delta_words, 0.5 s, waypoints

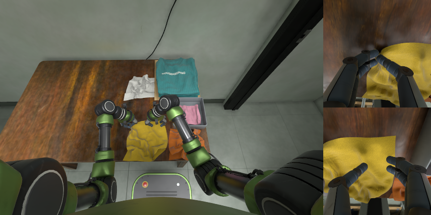R -30 803 346, 2 100 1, 98 -2 18, 40, tips 0 -29 145, 12 28 146, -12 28 147. L -189 825 351, 2 100 3, 100 -2 8, 0, tips 0 7 145, 12 -5 146, -12 -5 147. Base. Head 0 60. Camera 859, 0 87 50, 100 0 0

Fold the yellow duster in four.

R down 4 away 4 tipaway 0 open 1t500500500i500500500m500500500 L left 4 down 1 away 1 tipaway 0t500489495i500509496m500510496 B500500500 E501500
